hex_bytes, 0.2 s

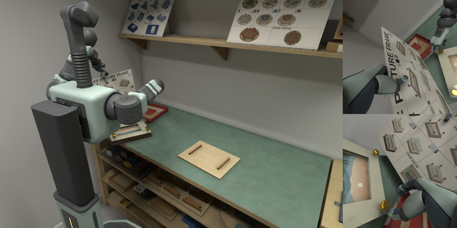R -231 646 1370, -7 100 4, -89 -8 45, 41, tips 12 13 105, 20 66 105, 5 66 105, -8 34 55. L -453 432 1381, -9 98 -19, -38 -21 -90, 0, tips 30 -49 97, 18 -45 104, 4 -35 99, -9 -36 47. Base. Camera 1617, 0 43 90, 100 1 0

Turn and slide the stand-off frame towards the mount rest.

7FC7EB8458008008007CA800800800800800800800800800800800800800800800800800800FFF800800800800800800800800800800800800800800800
